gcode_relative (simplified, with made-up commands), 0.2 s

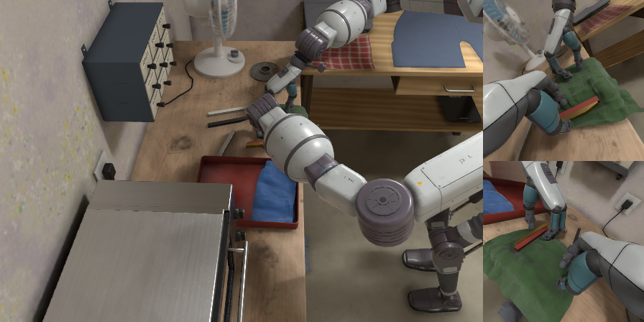R 707 -185 842, -4 12 -99, 94 34 1, 23, tips 21 36 153, 30 80 155, 6 80 154. L 756 -41 846, -1 -3 -100, -23 97 -3, 36, tips 21 -29 154, 30 -85 155, 6 -85 154. Base. Camera 700 984 1855, 9 -67 -74, -100 -9 -4

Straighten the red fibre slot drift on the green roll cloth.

T1 G91 G1 X0.0 Y0.0 Z0.0 A0.0 B0.0 C0.0 S25.1
T2 G91 G1 X12.9 Y0.2 Z9.7 A-0.8 B-0.3 C0.0 S31.6
T2 M100 (thumb) 0.2 -5.0 -0.9
T2 M100 (index) 0.0 0.2 0.0
T2 M100 (middle) 0.0 0.4 0.0
